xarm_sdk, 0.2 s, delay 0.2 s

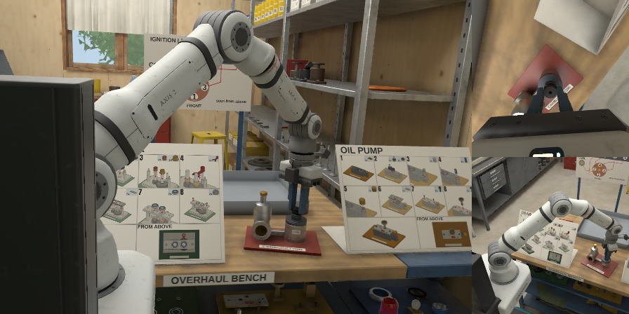R 449 -500 102, -1 1 -100, -85 -53 0, 26. Base. Camera -598 -145 476, 96 -17 -22, -16 -99 5
arm.set_servo_cartesian([449.2, -500.0, 102.0, 179.7, 0.6, -57.8])
arm.set_gripper_position(198)
base.move(0.0, 0.0, 0.0)

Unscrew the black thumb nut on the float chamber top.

arm.set_servo_cartesian([449.3, -500.0, 101.8, 180.2, 0.6, -4.5])
arm.set_gripper_position(169)
